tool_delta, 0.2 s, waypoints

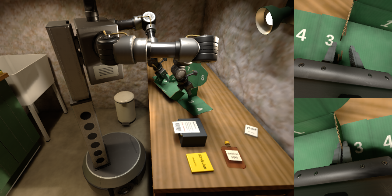R 269 555 863, 46 86 20, 40 0 -92, 2. L 140 550 1069, 53 82 23, 39 0 -92, 34. Base. Camera 598, -1 56 83, 100 2 0

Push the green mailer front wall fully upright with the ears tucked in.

R496501506500498500498 L519500519500500500500 B500500500
